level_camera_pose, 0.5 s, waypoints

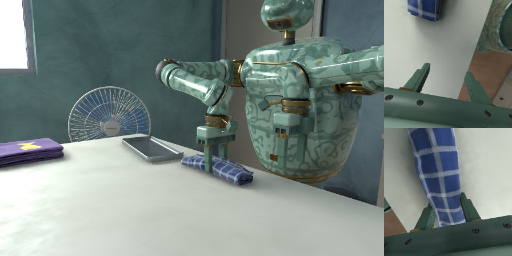R 72 266 849, 0 100 0, -79 0 -62, 44. L 253 211 731, 0 100 1, 78 0 62, 70. Base. Camera 288, 0 18 98, 100 -1 0
R518567462500600500421500438044 L563553433500600501578500562070 B500500500

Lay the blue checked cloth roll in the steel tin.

R509555472500600500421500439042
